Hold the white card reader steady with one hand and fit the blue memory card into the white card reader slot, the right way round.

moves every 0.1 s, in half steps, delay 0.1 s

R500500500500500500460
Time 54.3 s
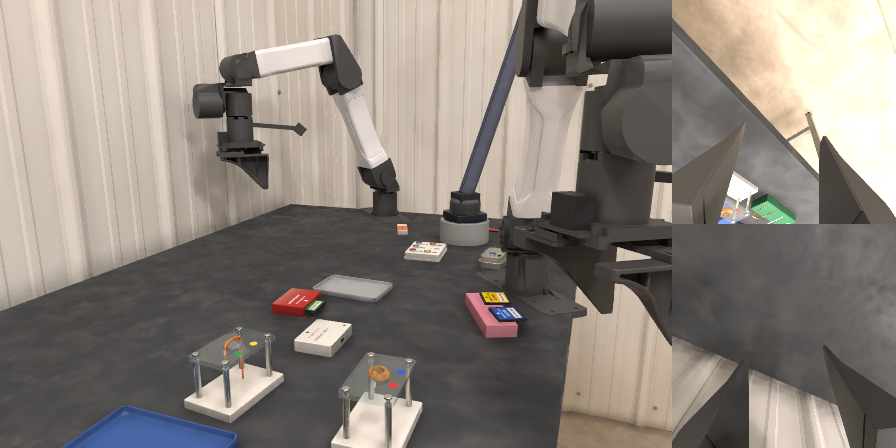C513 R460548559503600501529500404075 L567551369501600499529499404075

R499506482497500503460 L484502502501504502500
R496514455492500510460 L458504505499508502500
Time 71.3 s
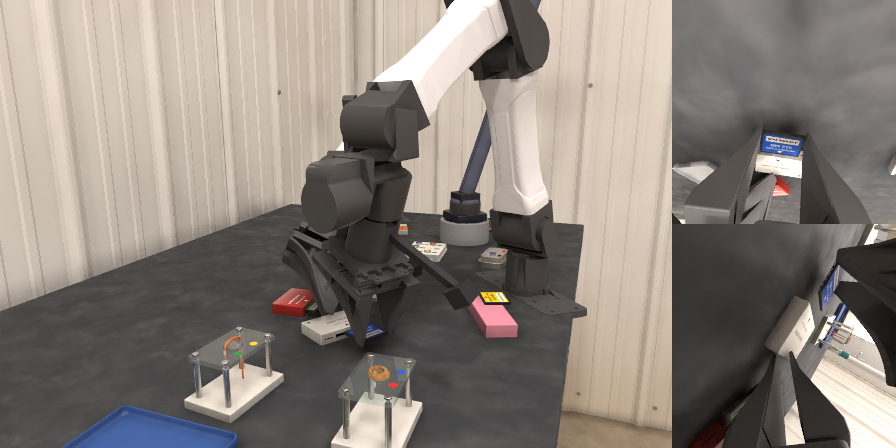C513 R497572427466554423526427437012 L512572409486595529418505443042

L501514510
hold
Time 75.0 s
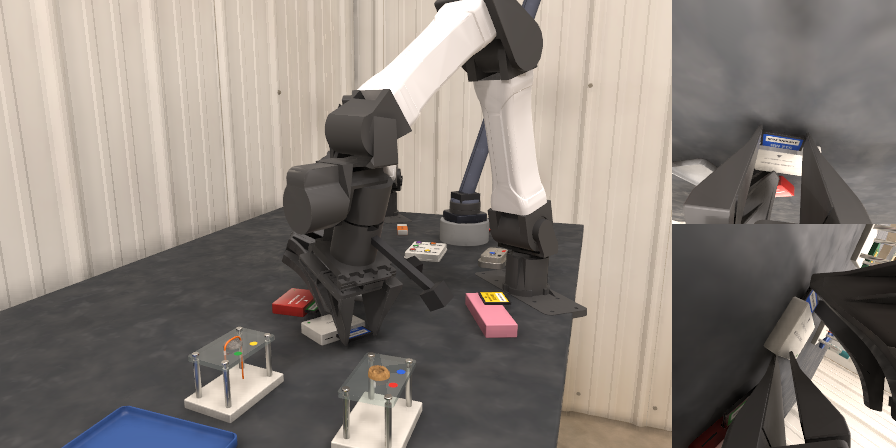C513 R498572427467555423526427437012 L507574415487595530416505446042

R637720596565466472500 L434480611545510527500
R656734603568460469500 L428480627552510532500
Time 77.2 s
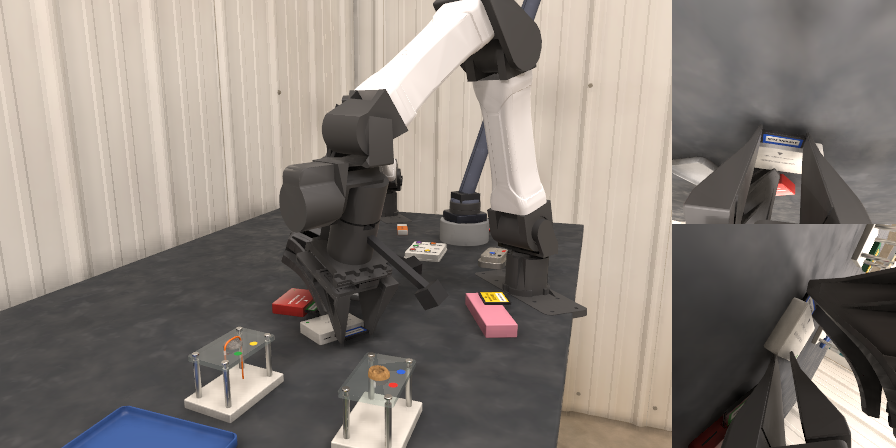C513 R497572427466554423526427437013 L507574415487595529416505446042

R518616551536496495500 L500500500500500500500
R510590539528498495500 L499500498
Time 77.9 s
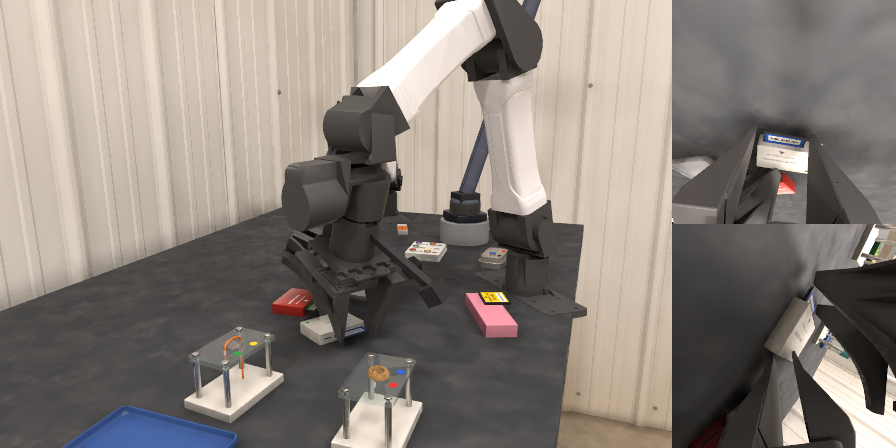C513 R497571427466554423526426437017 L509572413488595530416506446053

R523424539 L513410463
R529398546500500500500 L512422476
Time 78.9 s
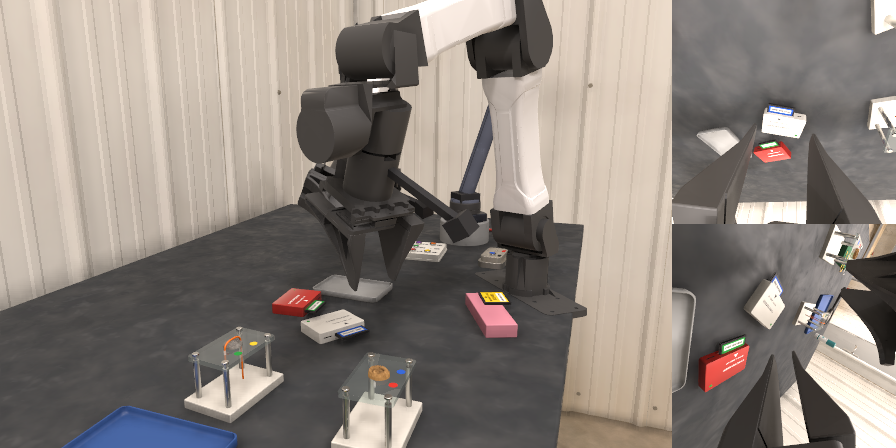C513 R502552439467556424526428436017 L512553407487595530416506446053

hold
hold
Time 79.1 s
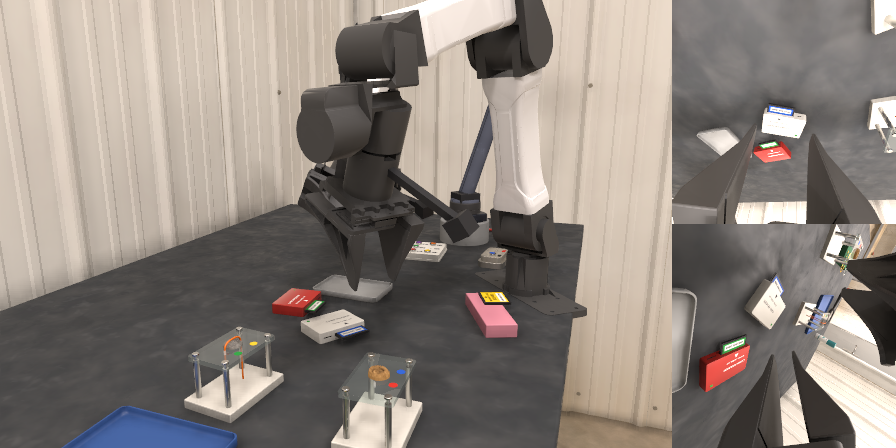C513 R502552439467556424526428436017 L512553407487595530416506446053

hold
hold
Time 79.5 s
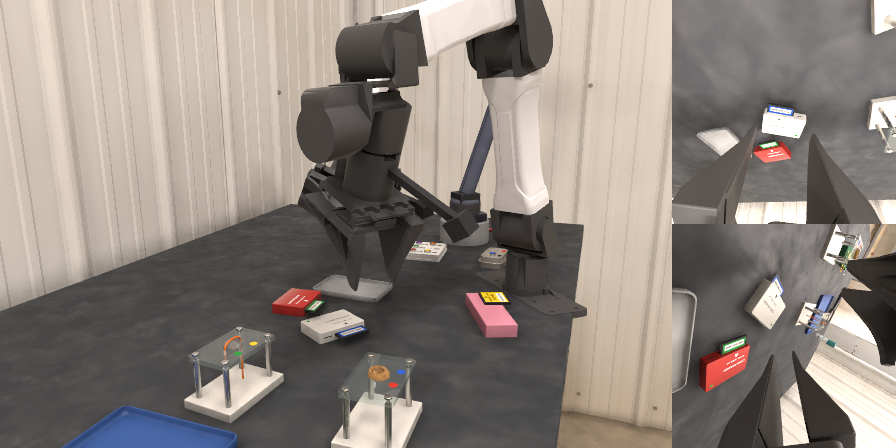C513 R502552439467556424526428436017 L512553407487595530416506446053

hold
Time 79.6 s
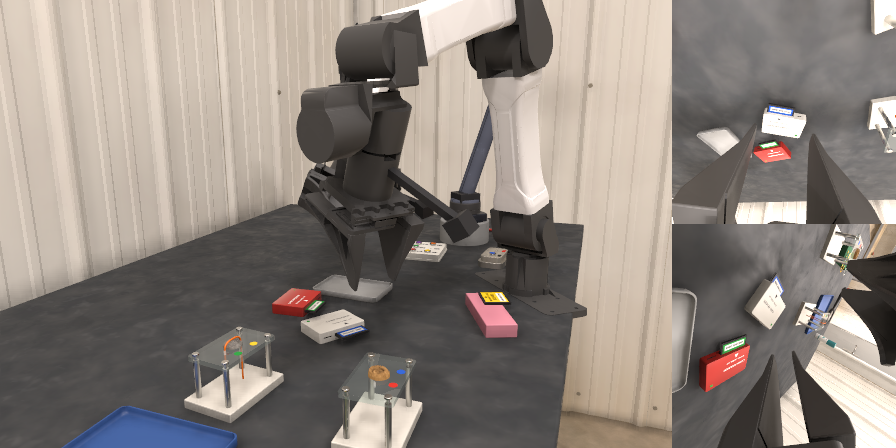C513 R502552439467556424526428436017 L512553407487595530416506446053

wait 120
R501484504
done
